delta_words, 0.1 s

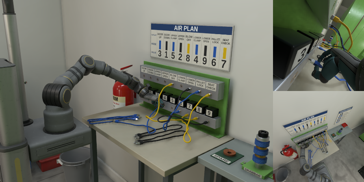R 137 520 1421, 47 88 0, 54 -29 -79, 2, tips 15 28 89, 17 48 91, 6 38 52. Base. Camera 1426, 0 28 96, 100 0 0

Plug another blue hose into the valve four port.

R right 3 up 2 away 1 tipright 1 close 2t502511495i501490494m500500500 B500500500
